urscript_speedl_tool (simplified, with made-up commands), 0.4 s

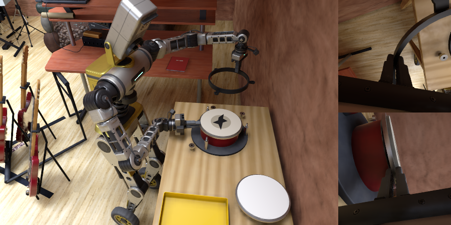R 120 975 1016, 100 0 1, 0 -100 0, 7. L 374 871 1359, 0 100 0, -61 0 -79, 7. Base. Camera 1060, -2 66 75, 100 3 0

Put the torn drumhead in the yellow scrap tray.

right: speedl(in_tool([-0.149, 0.101, -0.033, 0.01, -0.39, 0.00]), a=5)
right: rq_move(255)
left: speedl(in_tool([0.000, 0.000, 0.000, 0.00, 0.00, 0.00]), a=5)
left: rq_move(254)
set_base([0.000, 0.000, 0.000])
